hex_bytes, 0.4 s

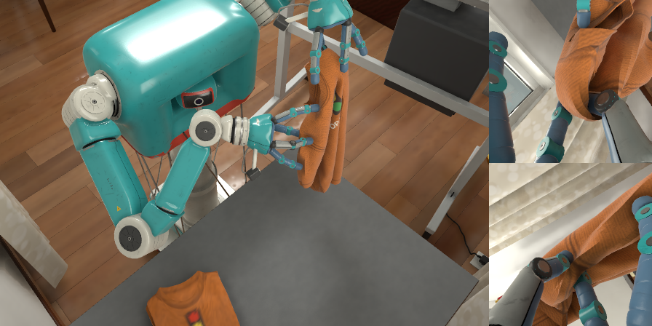R 129 710 577, 99 14 -3, -1 28 96, 0, tips 0 -5 125, 75 0 122, 0 6 128, -75 0 122. L 180 550 628, 30 81 -50, -63 56 54, 0, tips 0 7 124, 76 0 122, 0 -5 127, -76 0 122. Base. Camera 1841, 0 81 59, 100 0 0

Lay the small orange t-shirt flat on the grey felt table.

7C06F87307AC995702FEF8008008008008008008008008008008008007DC800831800800800FFF800800800800800800800800800800800800800800800
